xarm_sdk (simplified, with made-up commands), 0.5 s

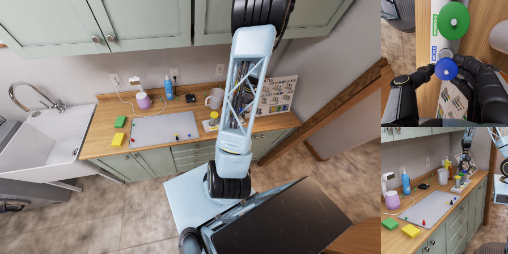R 448 -426 1045, 0 0 -100, 99 -13 0, 50, tips 0 -33 175, 30 27 177, 0 40 179, -30 26 176. Camera 6 172 1733, 53 -24 -81, -41 -91 0
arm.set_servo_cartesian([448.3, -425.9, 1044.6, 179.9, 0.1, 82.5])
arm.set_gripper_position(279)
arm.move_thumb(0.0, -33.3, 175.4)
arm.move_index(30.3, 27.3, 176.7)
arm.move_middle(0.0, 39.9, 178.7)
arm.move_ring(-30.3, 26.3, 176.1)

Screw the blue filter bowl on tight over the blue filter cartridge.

arm.set_servo_cartesian([451.3, -420.3, 1045.0, 179.8, 0.1, 26.3])
arm.set_gripper_position(193)
arm.move_thumb(0.0, -20.3, 171.4)
arm.move_index(30.3, 25.0, 175.8)
arm.move_middle(0.0, 22.9, 174.8)
arm.move_ring(-30.3, 25.4, 176.2)
